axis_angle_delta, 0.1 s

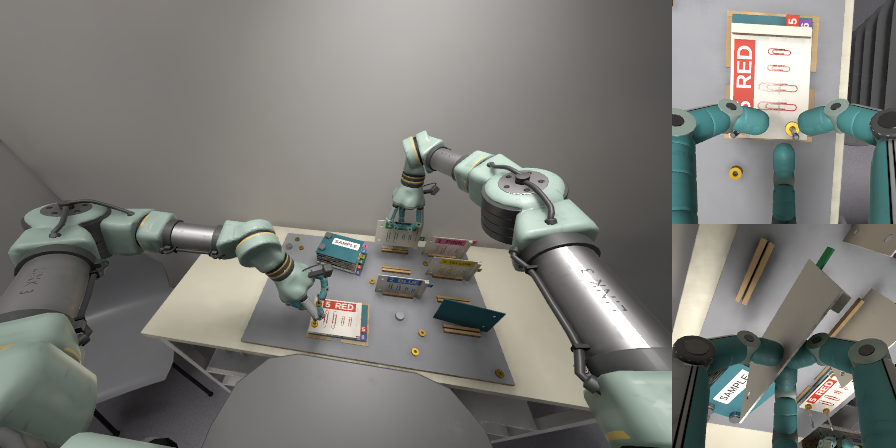R 640 -112 159, -12 0 -99, -99 0 12, 0, tips 0 -9 132, 5 5 132, -6 5 132. L 381 96 104, -1 -47 -88, -83 -48 26, 25, tips 0 20 132, 18 -11 133, -18 -10 133. Base. Camera 110 14 629, 74 11 -67, 15 -99 0

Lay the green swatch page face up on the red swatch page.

right position: -6.1 2.6 2.8; rotation: 0.03 1.00 0.00 11.2; gripper: 1.4; thumb: 0.0 1.8 -1.5; index: -2.1 -1.4 -2.4; middle: 2.2 -1.4 -2.5
left position: 0.8 -0.4 1.4; rotation: -0.99 0.04 0.11 13.9; gripper: 2.5; thumb: 0.0 0.0 0.0; index: 0.0 0.0 0.0; middle: 0.0 0.0 0.0
base: 0.0 0.0 0.0
